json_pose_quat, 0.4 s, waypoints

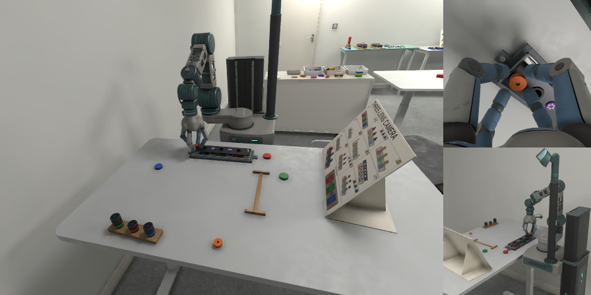R 330 -177 52, 0 0 -100, 3 100 0, 36, tips 0 -28 157, 28 0 158, 0 27 157, -28 0 157. Base. Camera 1165 189 568, -82 -23 -52, -23 97 -7
{"arm": {"position": [0.330, -0.177, 0.052], "rotation": [0.001, 0.016, 1.000, -0.001], "gripper": 0.036, "thumb": [0.000, -0.028, 0.157], "index": [0.028, 0.000, 0.158], "middle": [0.000, 0.027, 0.157], "ring": [-0.028, 0.000, 0.157]}, "base": [0.000, 0.000, 0.000]}

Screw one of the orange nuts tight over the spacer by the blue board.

{"arm": {"rotation": [0.000, -0.408, 0.913, 0.000], "gripper": 0.037, "thumb": [0.000, -0.029, 0.157], "middle": [0.000, 0.028, 0.157]}}
